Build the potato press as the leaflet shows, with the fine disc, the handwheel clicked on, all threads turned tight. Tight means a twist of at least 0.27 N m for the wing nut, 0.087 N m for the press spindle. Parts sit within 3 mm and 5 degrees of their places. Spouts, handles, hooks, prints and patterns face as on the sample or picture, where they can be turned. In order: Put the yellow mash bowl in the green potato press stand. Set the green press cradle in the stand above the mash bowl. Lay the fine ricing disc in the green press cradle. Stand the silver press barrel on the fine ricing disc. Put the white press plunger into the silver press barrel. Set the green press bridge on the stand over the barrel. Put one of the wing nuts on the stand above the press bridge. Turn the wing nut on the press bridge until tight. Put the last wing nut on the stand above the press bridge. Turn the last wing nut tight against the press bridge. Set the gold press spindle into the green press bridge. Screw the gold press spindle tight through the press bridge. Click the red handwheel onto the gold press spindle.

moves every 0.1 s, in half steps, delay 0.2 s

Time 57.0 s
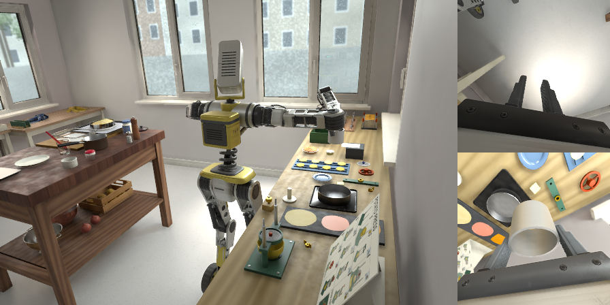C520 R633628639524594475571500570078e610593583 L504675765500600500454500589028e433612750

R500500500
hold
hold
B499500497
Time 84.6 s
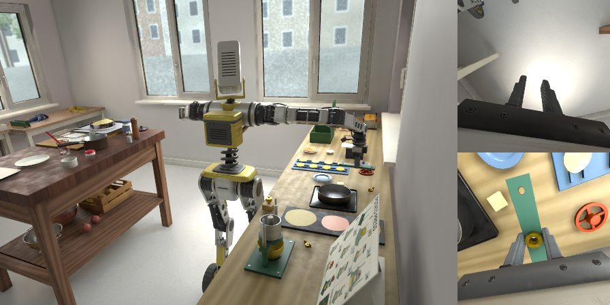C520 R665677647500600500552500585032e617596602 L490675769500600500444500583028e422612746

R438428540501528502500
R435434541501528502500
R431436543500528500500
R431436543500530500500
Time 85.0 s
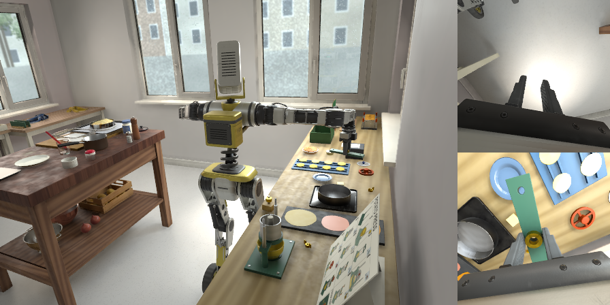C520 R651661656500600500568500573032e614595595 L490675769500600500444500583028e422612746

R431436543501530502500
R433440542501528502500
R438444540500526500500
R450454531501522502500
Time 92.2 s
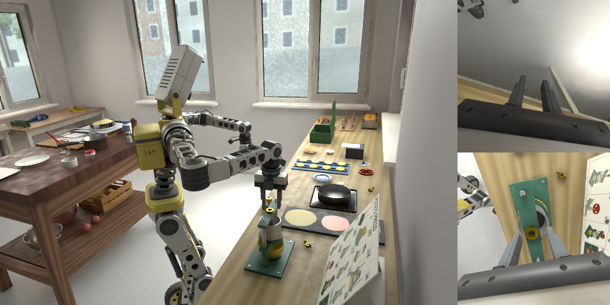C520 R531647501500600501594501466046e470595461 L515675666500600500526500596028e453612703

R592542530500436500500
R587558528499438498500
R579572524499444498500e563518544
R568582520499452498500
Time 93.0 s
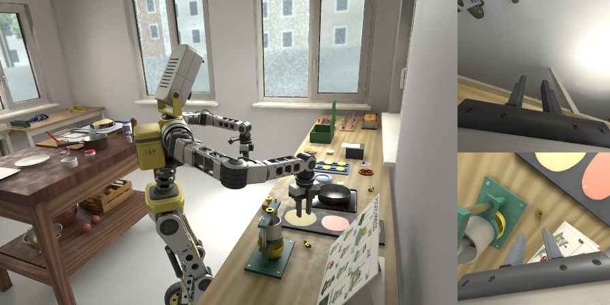C520 R564672511499600500590501544032e501606479 L515675666500600500526500596028e453612703

R510588503499494498500
R504566500
R502542499
R499524498
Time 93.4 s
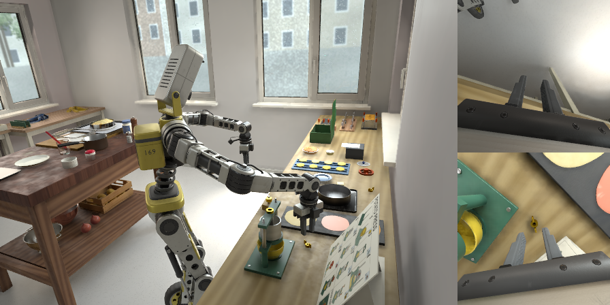C520 R567689512500600500587500550032e504612484 L515675666500600500526500596028e453612703

R500512500
R500504500
hold
hold
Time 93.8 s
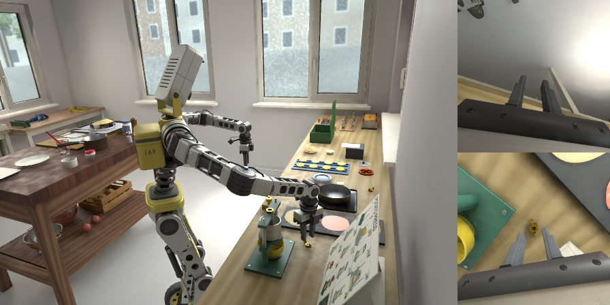C520 R567694512500600500587500550032e504615486 L515675666500600500526500596028e453612703

R500512500500498500500
R500526500
R500536500
R500536500
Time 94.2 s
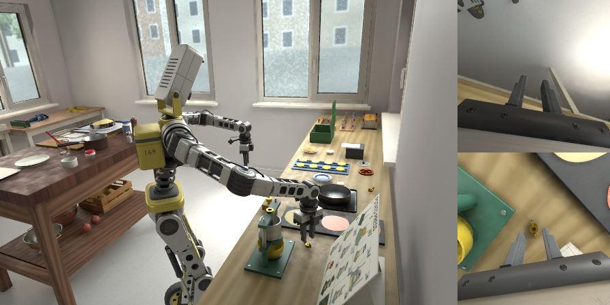C520 R567696512500600500586500550032e504615486 L515675666500600500526500596028e453612703

R500528500
R500516500
R500508500
hold
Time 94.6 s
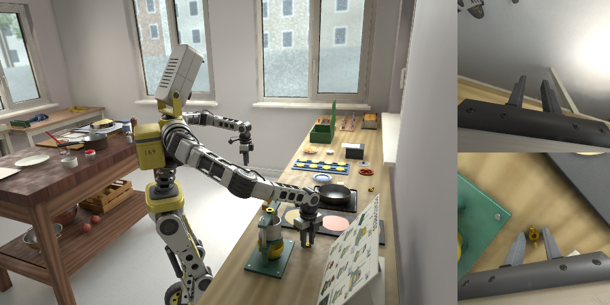C520 R567703512500600500586500550032e505618489 L515675666500600500526500596028e453612703

hold
hold
R500498500500500500468
hold
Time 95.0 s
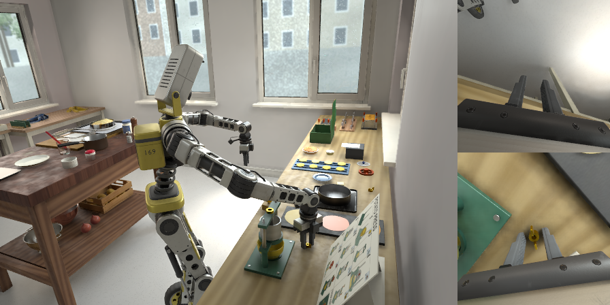C520 R567703512500600500586500550032e505619489 L515675666500600500526500596028e453612703

hold
hold
hold
hold
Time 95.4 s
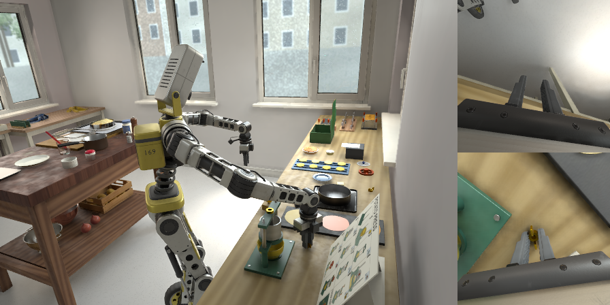C520 R567703512500600500586500550017e505619489 L515675666500600500526500596028e453612703

R500484500
R500464500
R498434501500502500500
R494412500500504500500
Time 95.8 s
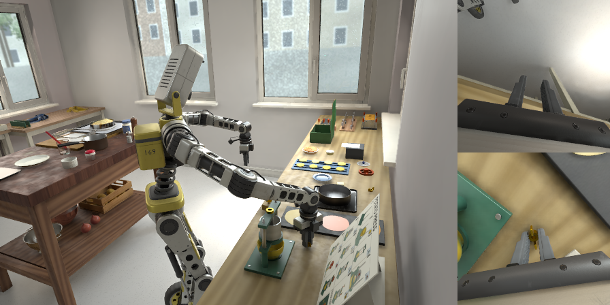C520 R567700512500600500586500550017e505618488 L515675666500600500526500596028e453612703

R486402502500506500500
R477402503501508502500
R470402506501512502500
R464404506501516502500
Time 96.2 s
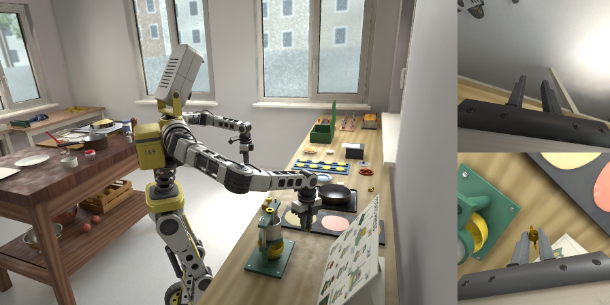C520 R565681512501600500588499547017e502610482 L515675666500600500526500596028e453612703

R457408506500520500500
R452412509500524500500
R446414511501526502500
R440418511501526502500
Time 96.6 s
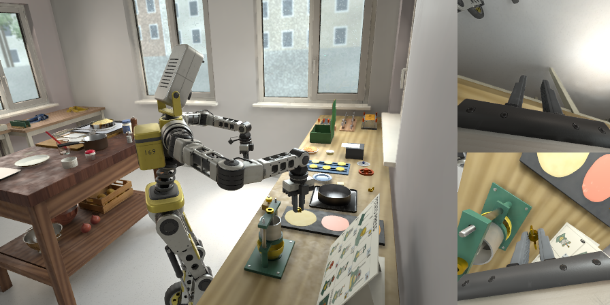C520 R556660513501600500594499535017e496603475 L515675666500600500526500596028e453612703

R434424512501530502500
R434438512501530502500
R450480509501524502500
R470522506501514502500
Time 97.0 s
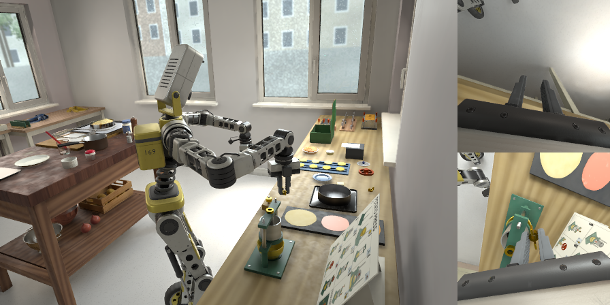C520 R541641516501600500599499511017e487597468 L515675666500600500526500596028e453612703

R486532503501506502500
R496524501
hold
R500504500
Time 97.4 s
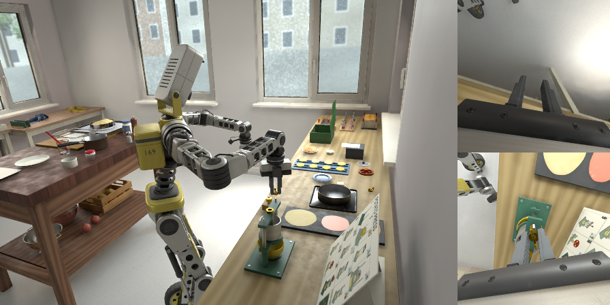C520 R536646517500600501600500505017e485598467 L515675666500600500526500596028e453612703

hold
R500500500
hold
hold
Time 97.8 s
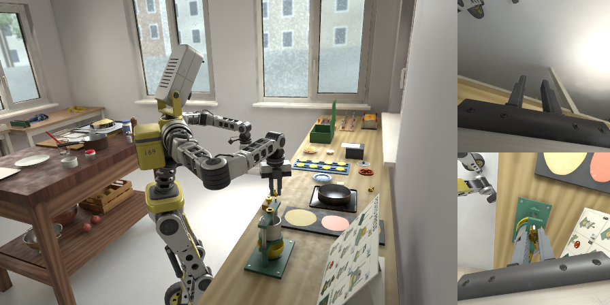C520 R536646517500600501600500505017e485598467 L515675666500600500526500596028e453612703

hold
R503498501
hold
R500500500
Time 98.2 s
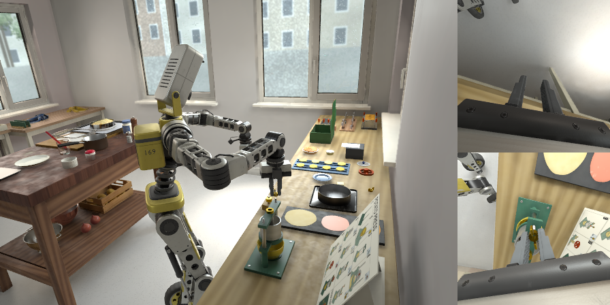C520 R536646517500600501600500505017e485598467 L515675666500600500526500596028e453612703

hold
hold
R500504500
R498510501500502500500
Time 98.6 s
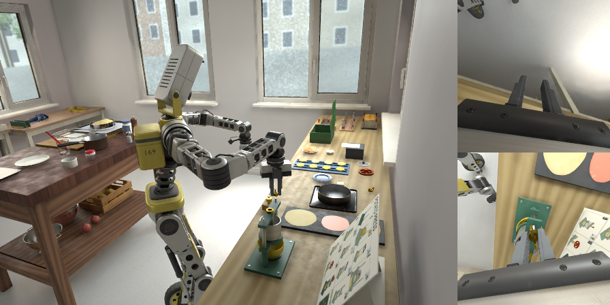C520 R537646517500600501600500505017e485598467 L515675666500600500526500596028e453612703

R498514501
R500514500
R500512500
R500512500
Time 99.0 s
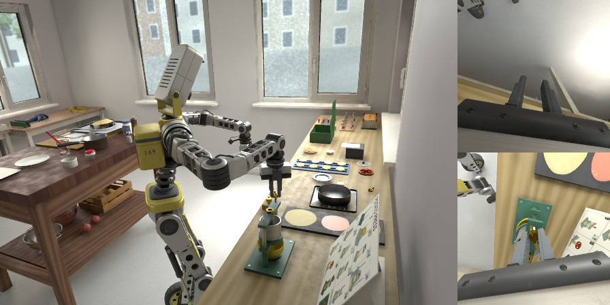C520 R536648517500600501600500504017e485598467 L515675666500600500526500596028e453612703

R500514500
R500514500
R500512500
R500508500
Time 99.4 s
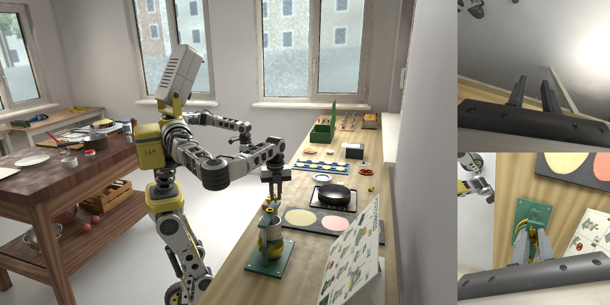C520 R536651517500600501600500504017e484599467 L515675666500600500526500596028e453612703

hold
hold
R500502500500546500500
R500502500500594500500
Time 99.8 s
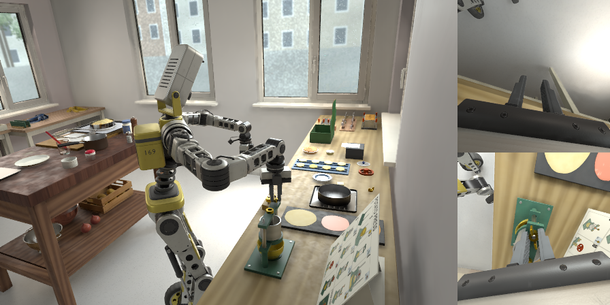C520 R536653517500600501600500504017e484599467 L515675666500600500526500596028e453612703

R500502500500608500500e502494499
R500502500500610500500
R500502500500610500500
R500502500500610500500
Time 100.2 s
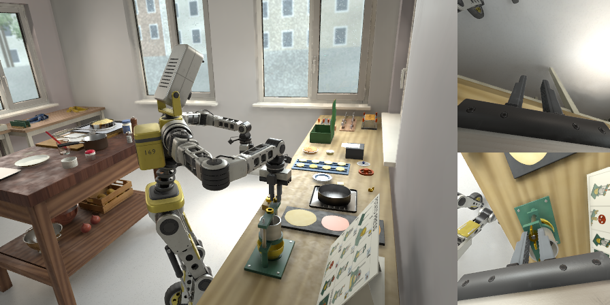C520 R536653517500600500581500442017e484598467 L515675666500600500526500596028e453612703

R500502500501610502500
R500502500501602502527
R500498500500564500500
R500494500
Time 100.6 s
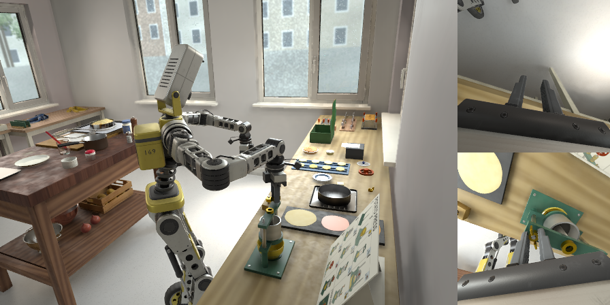C520 R536653517500600500512500401017e484598467 L515675666500600500526500596028e453612703

R500492500
hold
hold
hold
